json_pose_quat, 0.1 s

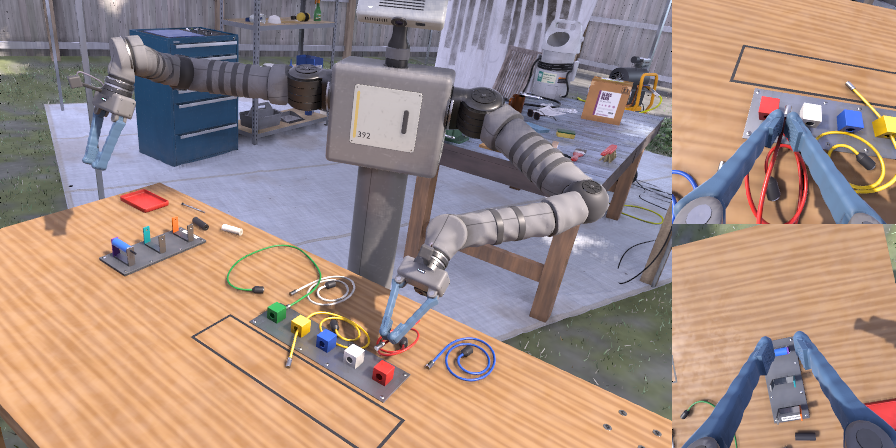R 506 -591 264, 38 -18 -91, -42 -91 0, 26. L 630 144 71, 73 -29 -62, -38 -93 0, 2. Camera 1476 206 712, -88 -20 -44, -26 96 9
{"right": {"position": [0.506, -0.591, 0.264], "rotation": [0.047, 0.954, -0.210, 0.208], "gripper": 0.026}, "left": {"position": [0.630, 0.144, 0.071], "rotation": [0.083, 0.882, -0.173, 0.430], "gripper": 0.002}}

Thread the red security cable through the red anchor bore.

{"right": {"position": [0.507, -0.591, 0.264]}, "left": {"position": [0.626, 0.166, 0.039], "gripper": 0.000}}
